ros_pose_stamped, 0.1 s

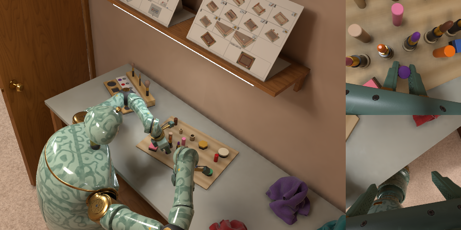R 418 -232 199, 0 0 -100, 0 -100 0, 110. L 495 153 34, 42 1 -91, 2 -100 0, 20. Base. Camera 25 -1054 1413, 28 70 -66, 94 -33 5
right_pose: {position: {x: 0.4175, y: -0.2319, z: 0.1986}, orientation: {x: -1.000, y: 0.000, z: 0.001, w: 0.000}}
right_gripper: {position: 0.1100}
left_pose: {position: {x: 0.4954, y: 0.1527, z: 0.0345}, orientation: {x: -0.976, y: -0.011, z: -0.217, w: 0.002}}
left_gripper: {position: 0.0201}
base: {forward: 0.0000, left: 0.0000, turn_left: 0.000}

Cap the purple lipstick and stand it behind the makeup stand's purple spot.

right_pose: {position: {x: 0.4176, y: -0.2320, z: 0.1986}, orientation: {x: -1.000, y: 0.000, z: 0.001, w: 0.000}}
left_pose: {position: {x: 0.4956, y: 0.1523, z: 0.0529}, orientation: {x: -0.976, y: -0.011, z: -0.217, w: 0.002}}
left_gripper: {position: 0.0000}
base: {forward: 0.0002, left: -0.0002, turn_left: 0.000}
